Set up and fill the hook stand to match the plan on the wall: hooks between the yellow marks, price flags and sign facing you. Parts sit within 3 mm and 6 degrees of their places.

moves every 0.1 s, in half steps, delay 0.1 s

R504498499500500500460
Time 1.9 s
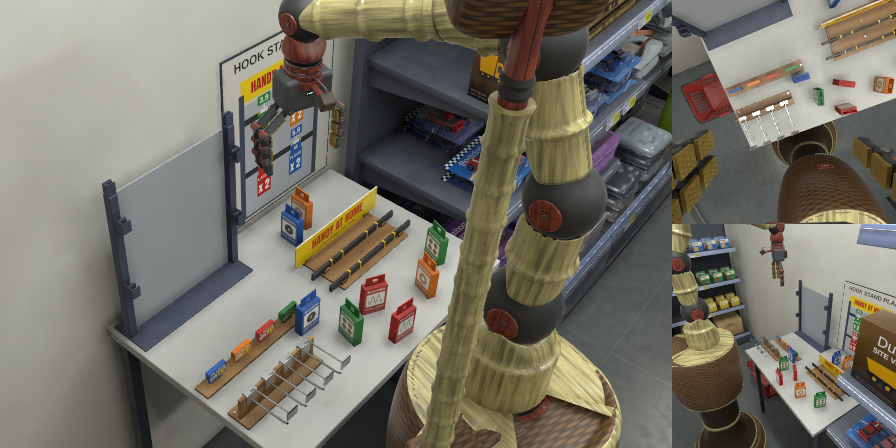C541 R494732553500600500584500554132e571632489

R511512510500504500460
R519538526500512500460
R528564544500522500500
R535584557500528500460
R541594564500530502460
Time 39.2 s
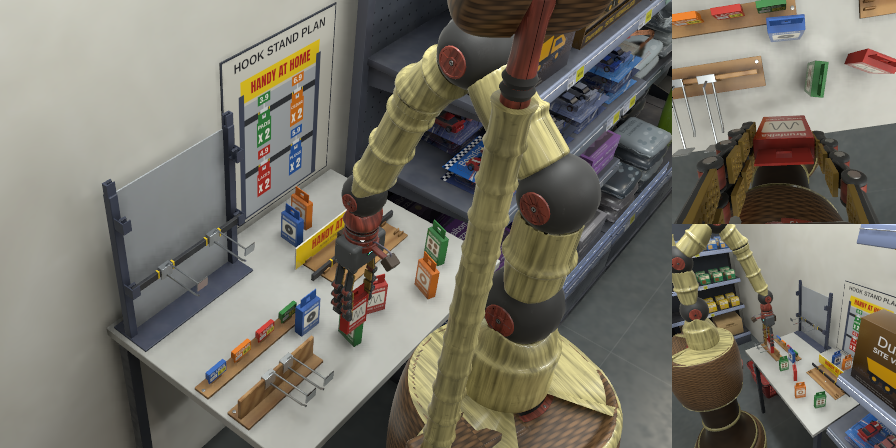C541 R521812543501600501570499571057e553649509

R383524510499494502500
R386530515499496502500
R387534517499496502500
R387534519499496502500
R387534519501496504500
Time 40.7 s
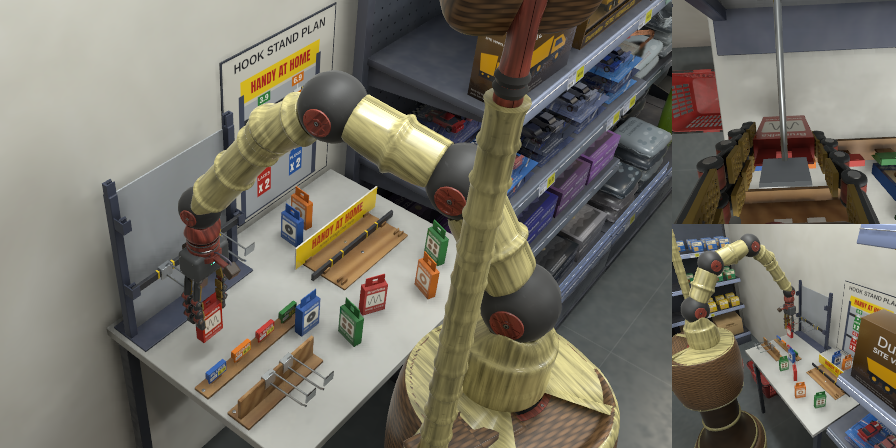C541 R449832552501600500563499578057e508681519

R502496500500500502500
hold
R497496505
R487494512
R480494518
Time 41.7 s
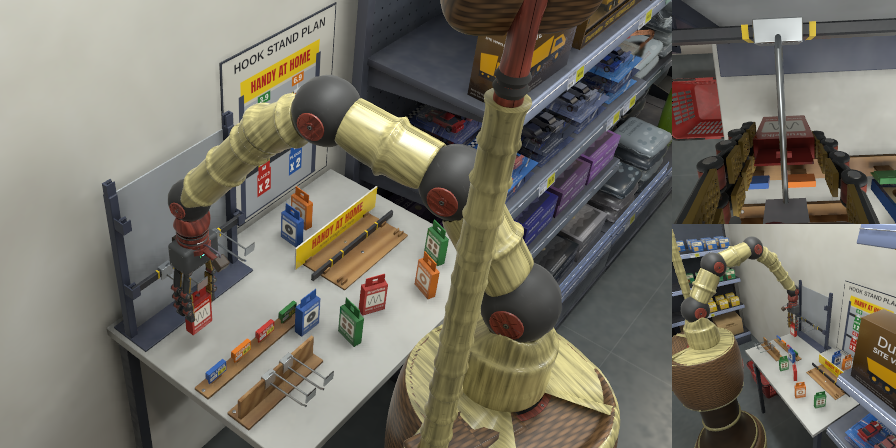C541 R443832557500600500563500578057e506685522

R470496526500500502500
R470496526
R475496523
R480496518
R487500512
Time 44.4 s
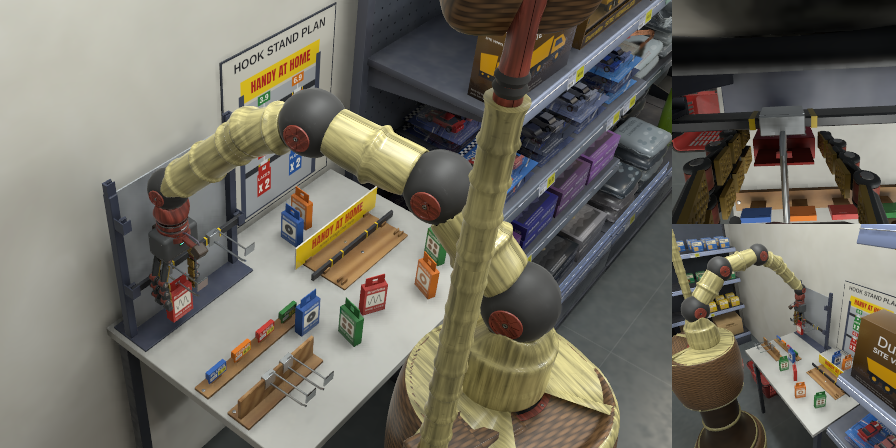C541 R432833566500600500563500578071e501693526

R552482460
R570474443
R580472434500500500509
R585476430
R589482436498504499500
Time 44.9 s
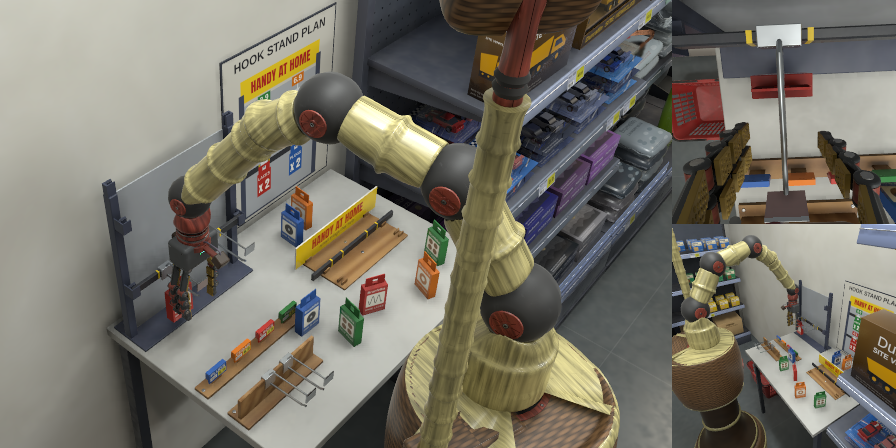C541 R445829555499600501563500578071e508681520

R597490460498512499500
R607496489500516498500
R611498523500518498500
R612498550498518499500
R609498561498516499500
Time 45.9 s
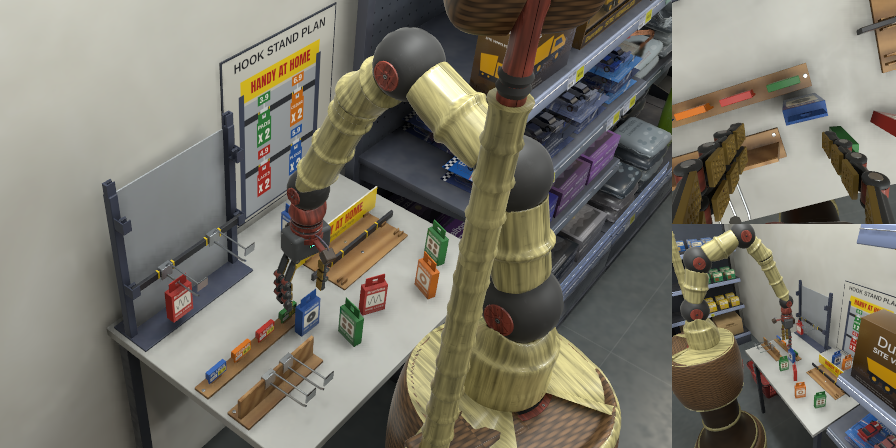C541 R501827565499600499581501558080e537666528

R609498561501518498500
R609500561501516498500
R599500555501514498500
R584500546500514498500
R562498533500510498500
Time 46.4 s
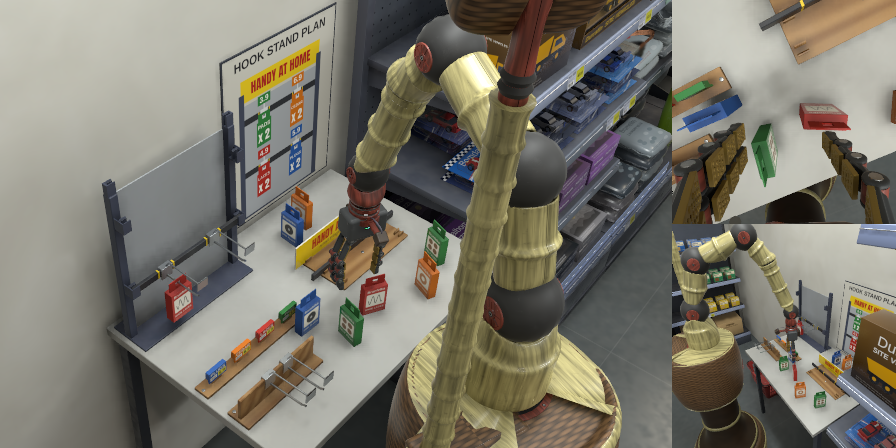C541 R529827581499600500589501546080e553665538

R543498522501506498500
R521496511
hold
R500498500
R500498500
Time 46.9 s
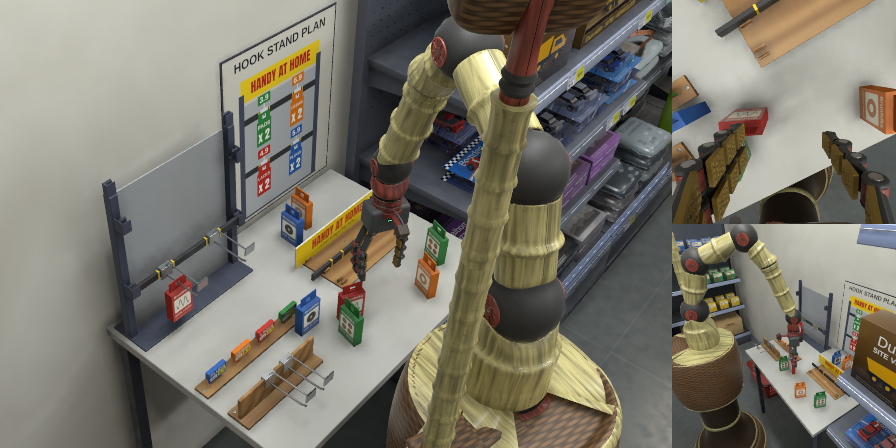C541 R539827586499600500591501541080e558665541

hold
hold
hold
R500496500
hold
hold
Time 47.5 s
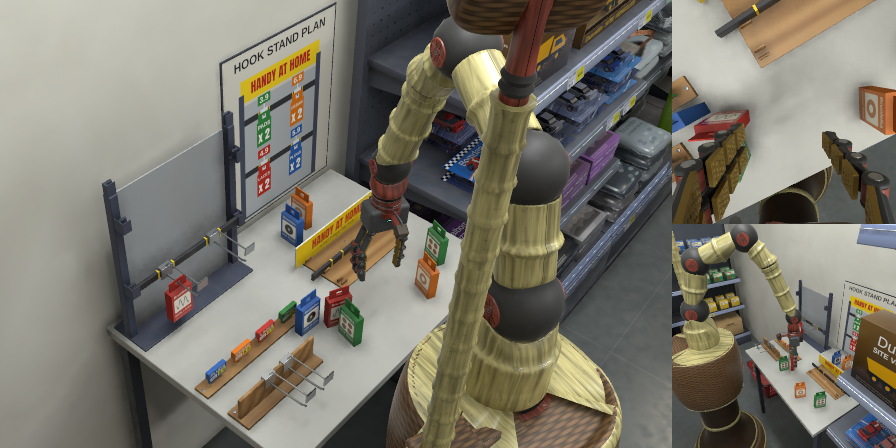C541 R539828586500600500591500541080e558665541

hold
R479498489500494500500
R453498477500484500500
R427496467500476500500
R411496461500472500500
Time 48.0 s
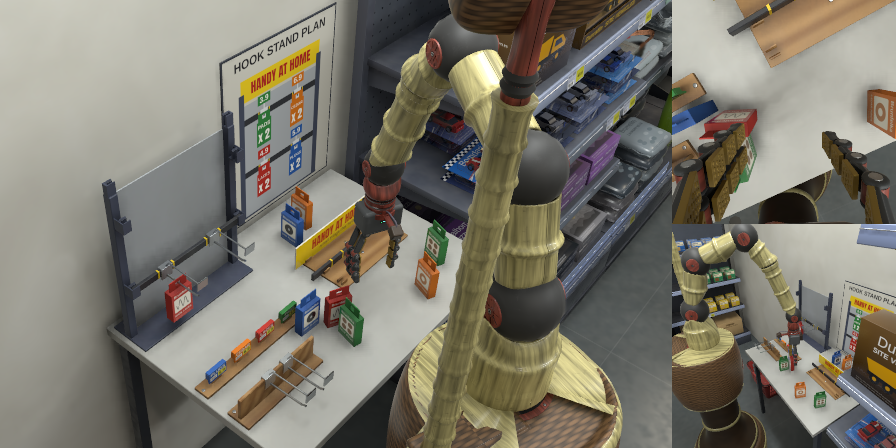C541 R534828584500600500589500546080e555666540

R405498458500470500500
R407498458500470502500
R418496463500472502500
R434496469499476502500
R453496477499482502500
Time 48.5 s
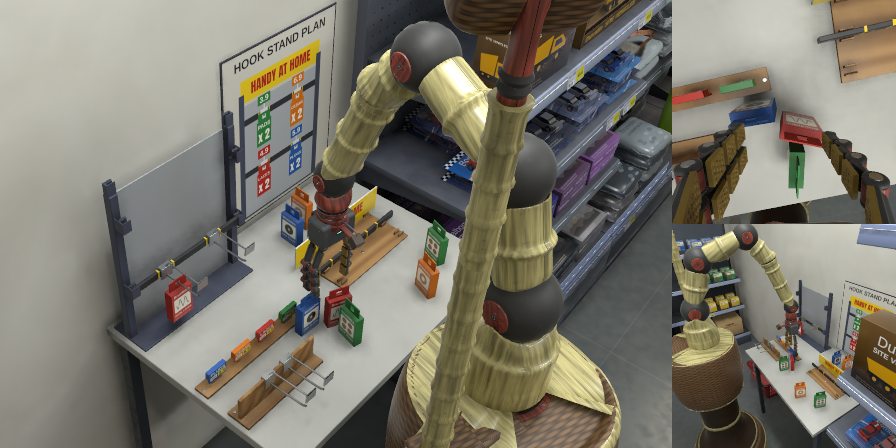C541 R509828574501600501573499568080e541667533

R469496485499490502500
R486496493500494502500
R498498499500498502500
R502498500
hold
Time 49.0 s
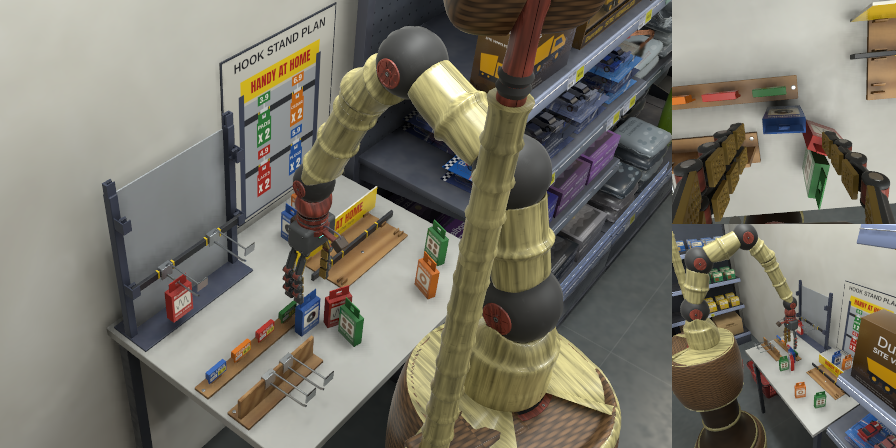C541 R501828570500600500566500575080e537667531

R502500500500500500490
R502520500
R502544500498500500500
R504560499
R502560501
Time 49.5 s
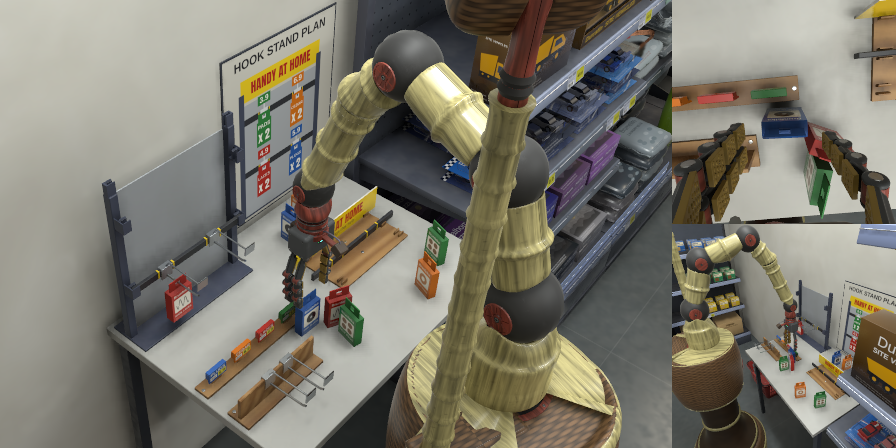C541 R501833570500600500567500575080e535671533

R502550500
R503536497
R503516497
R504502499
hold
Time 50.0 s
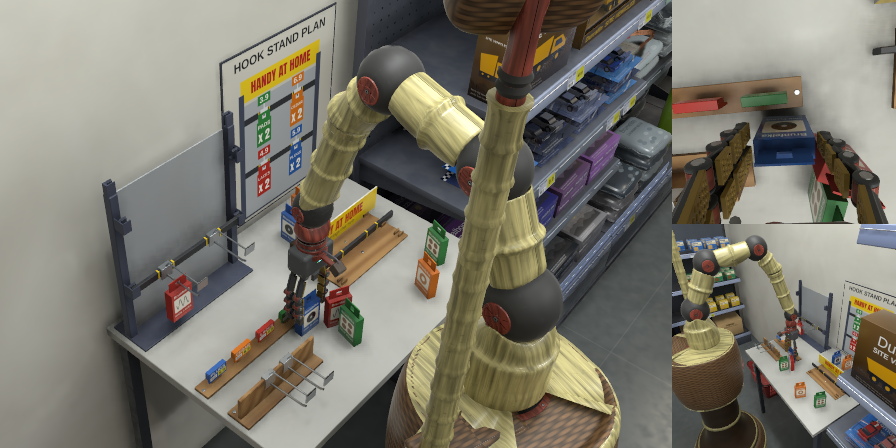C541 R501845570500600499567501575070e530680538

R502496500500500500485
hold
R502498500
hold
hold
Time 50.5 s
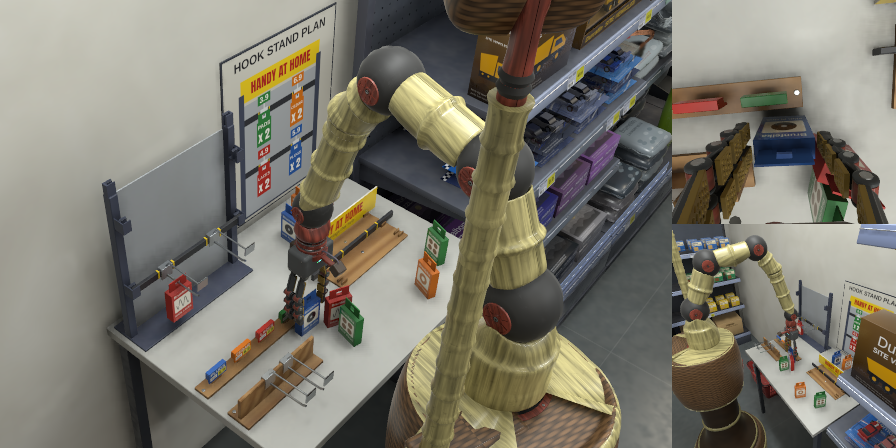C541 R501845571500600499567500575070e530680538

hold
hold
hold
hold
hold
R502474500
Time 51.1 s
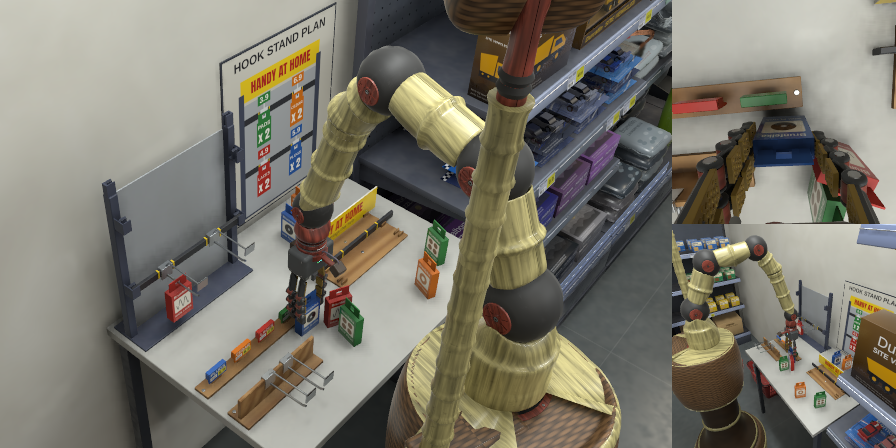C541 R501845571500600499567500575057e530680538

R500450500
R486428503
R467422508500498500500
R433432521500496500500
R407456530500496500500
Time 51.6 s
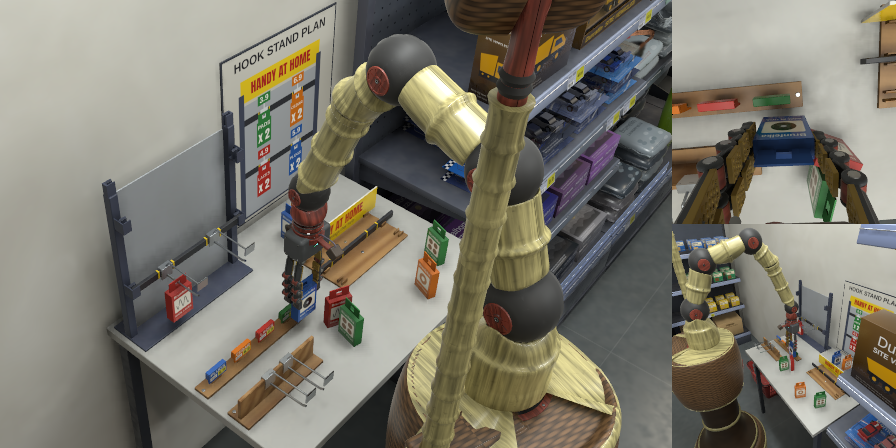C541 R498832571500600500566500575057e533672533

R398490530500496500500
R411514525500496500500
R439520518
R464512511500498502500
R485504506
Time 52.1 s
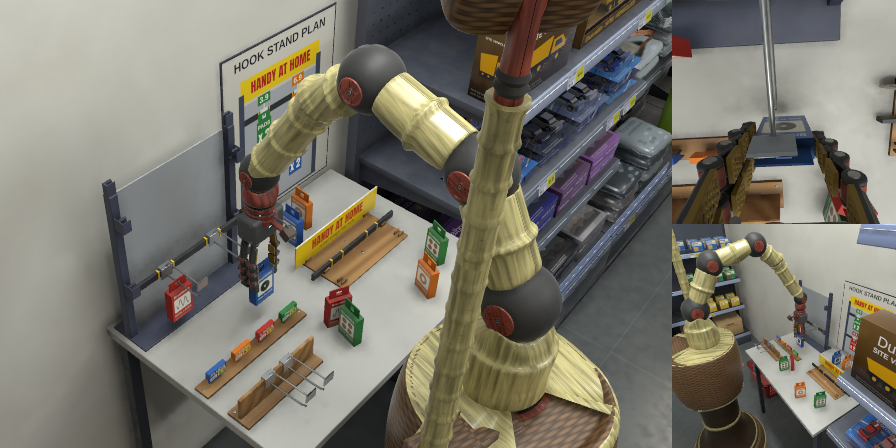C541 R474830579501600500563500577057e522678534

hold
hold
R504498499500500502500
R502498500
R497496503
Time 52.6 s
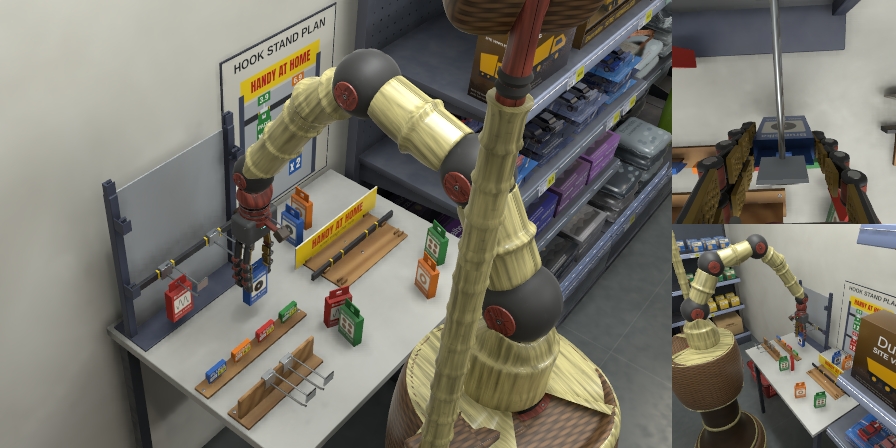C541 R472831579500600500563500578057e521680535

R487494512
R480494518
R478496520
R478498518
R478500518
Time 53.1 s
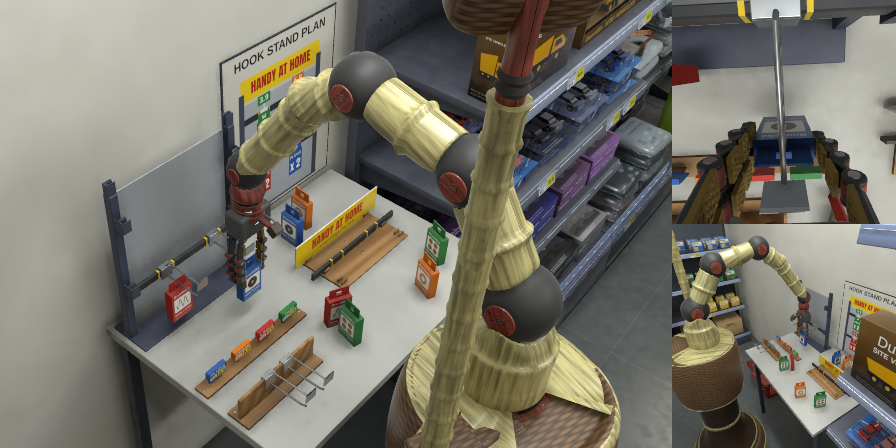C541 R467831583500600500563500578057e519682536

R478500518
R475496523
R471496524
R470496526
R473496523
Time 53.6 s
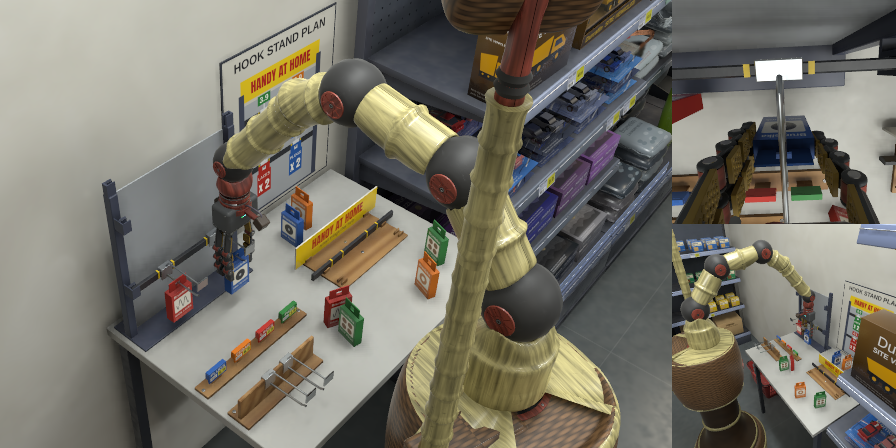C541 R460832589500600500563500578057e516688539

R478496518500500502500
R487498512
R492502508
R497502505
hold
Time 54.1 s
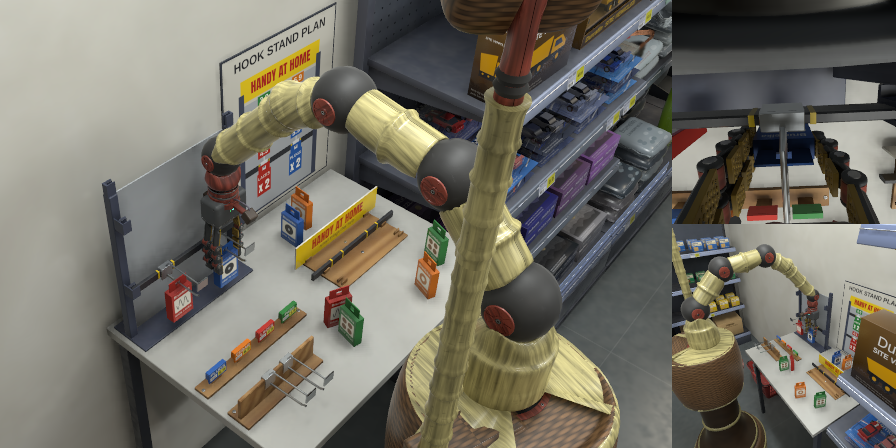C541 R454833593500600500563501578057e513692541

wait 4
R504498499
hold
hold
R504498499500500500514
hold
hold
hold
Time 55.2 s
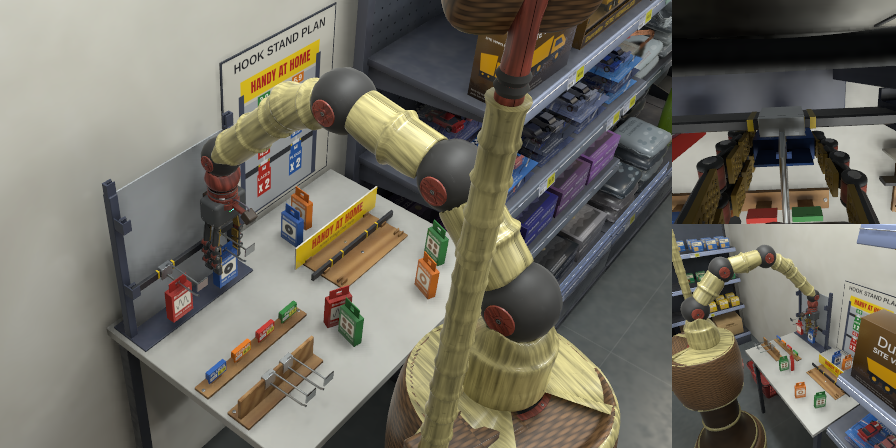C541 R454833594499600500563500578057e513693541

hold
hold
hold
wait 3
R502494500
hold
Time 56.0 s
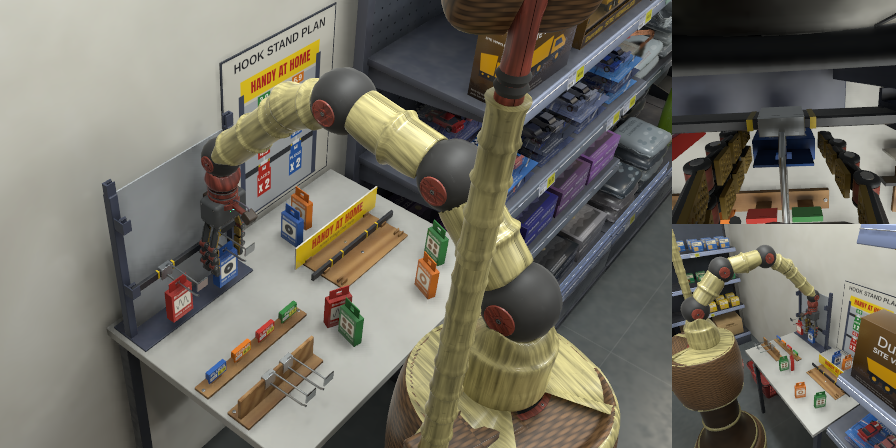C541 R454833594500600500563500578071e513693541

hold
hold
R526490479
R552482460
R572474444
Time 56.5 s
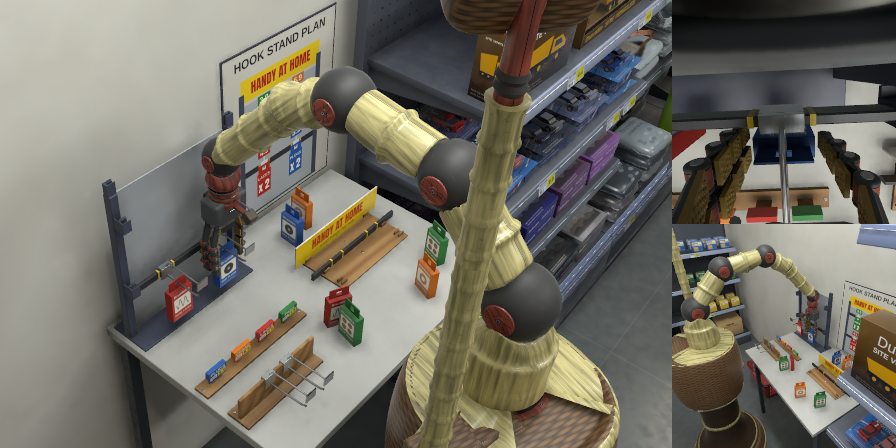C541 R455833592500600500563500578071e514691540

R582472435500500500509
R585476430498504499500
R588480434498510499500
R599490450500520498500
R612496471500530498500
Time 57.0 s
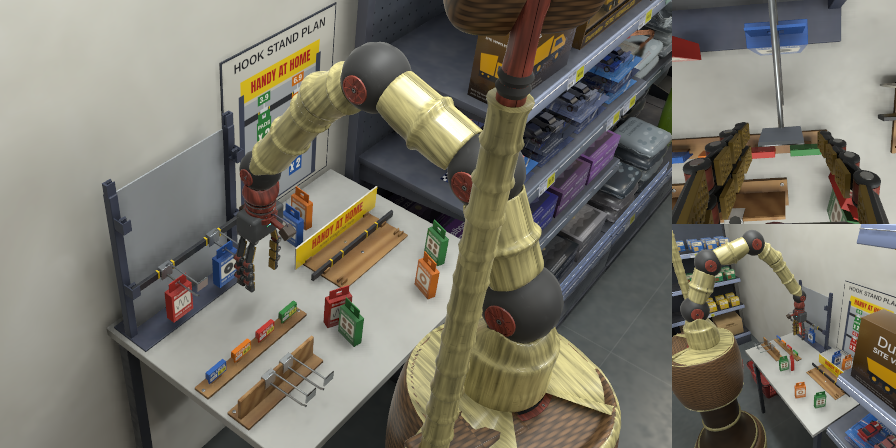C541 R477827575499600500566501575071e525674532

R620500494498534499500
R621500512498534500500
R610502517500530500500
R595500515500526498500
R571498511500518498500
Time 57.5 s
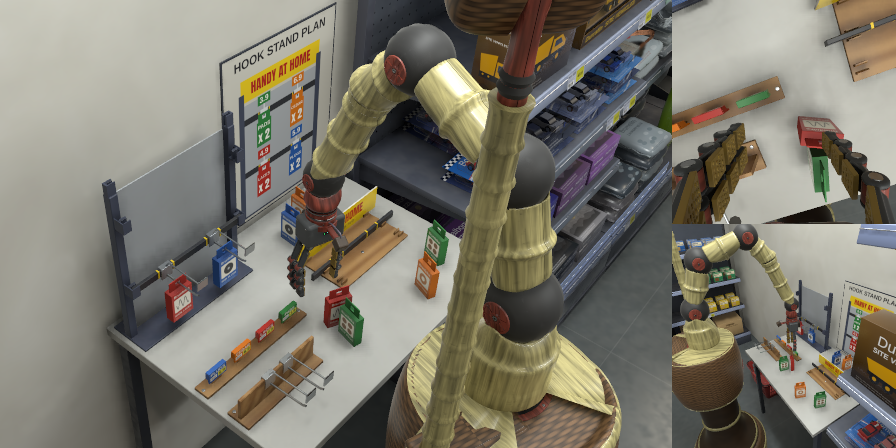C541 R507827574498600500585502553080e541667533

R547500506501512498500
R524498504501506498500
hold
hold
R502498500
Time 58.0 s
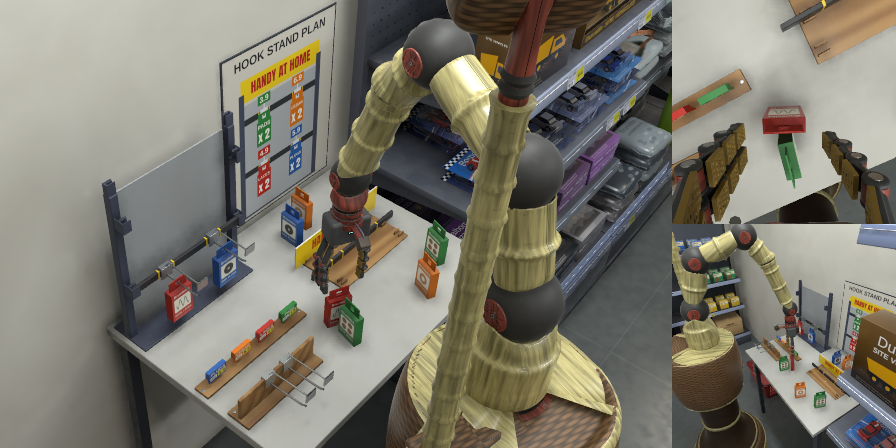C541 R518827576499600500590501544080e546665534

hold
hold
R502522500500500500490
R502546500
R504560499
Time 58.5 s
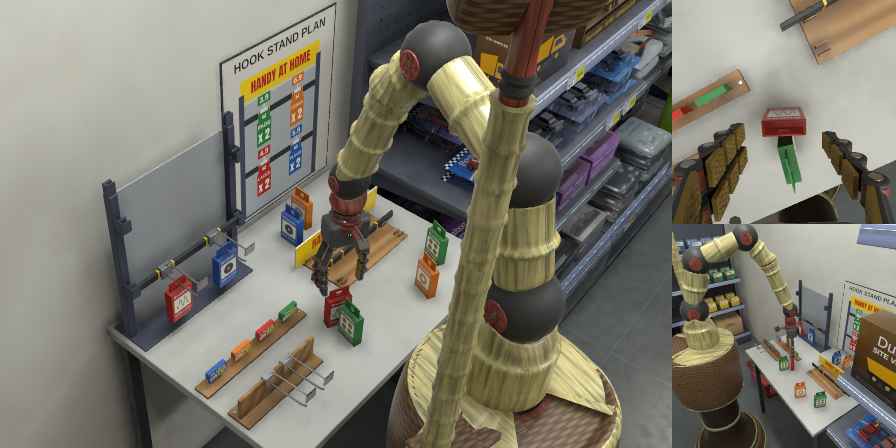C541 R518831576500600500590500544080e545667535

R502558501
R503550497
R501536498
R503518497
R504504499
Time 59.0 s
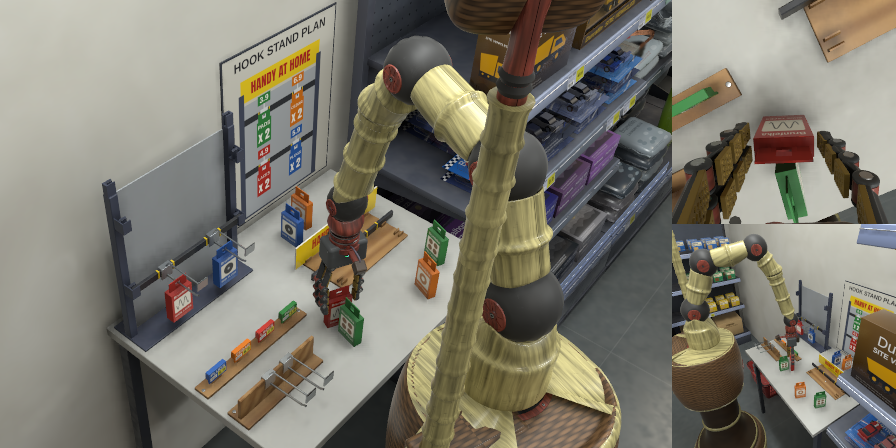C541 R518845576500600500590500544070e541678542

hold
R502496500500500500485
hold
hold
hold
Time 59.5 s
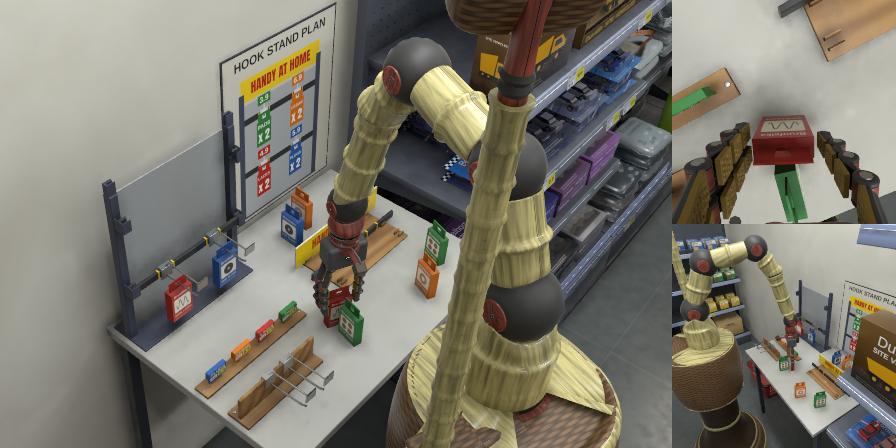C541 R518845576500600500590500545070e540678543

hold
hold
hold
hold
hold
hold
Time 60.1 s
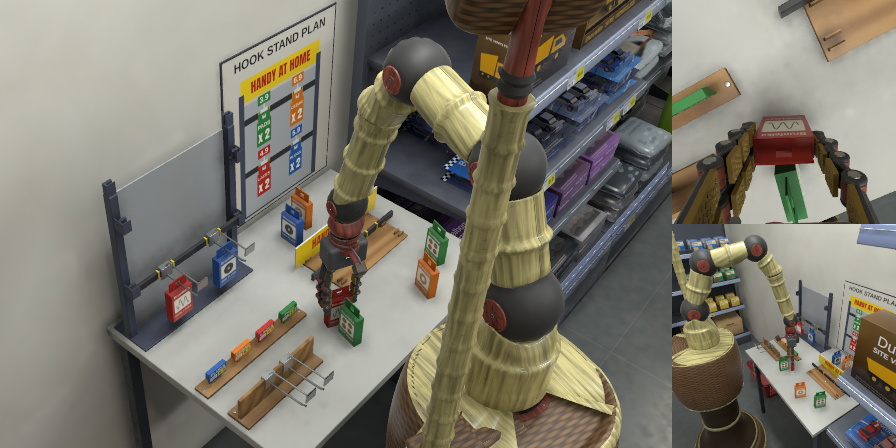C541 R518845576500600500590500545057e540678543

R502476500
R500452498
R485434491500498500500
R465432478500494500500
R430446462500486500500
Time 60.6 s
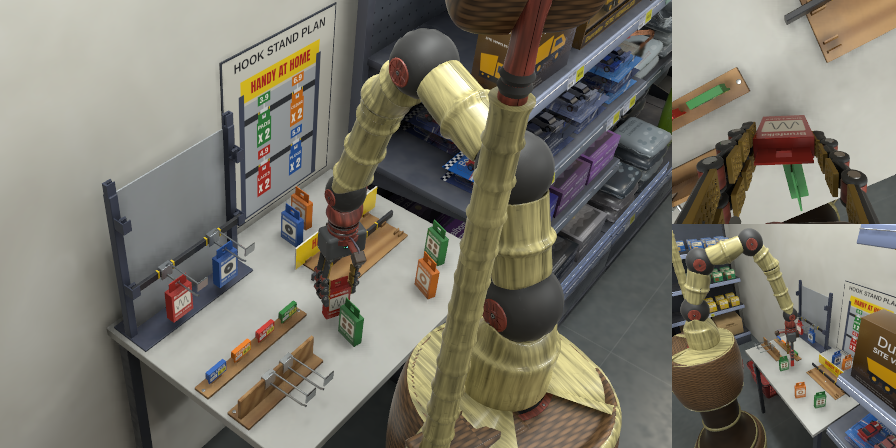C541 R516835574500600500589500546057e542672538

R405468446500482500500
R392478441500480500500
R390480442498478500500
R389484446498478500500
R387490453499478502500
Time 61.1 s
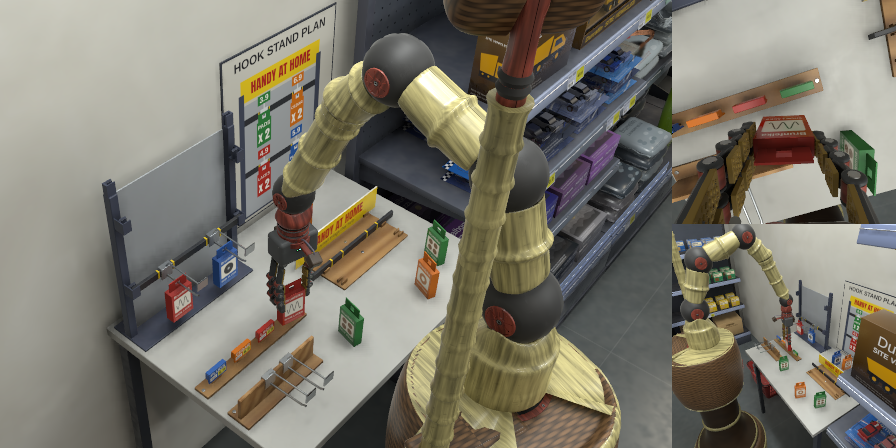C541 R489827560501600501580499561057e531668525

R383500462499478502500
R383508472499480502500
R390514483499482502500
R407516491499484502500
R431514497499486502500
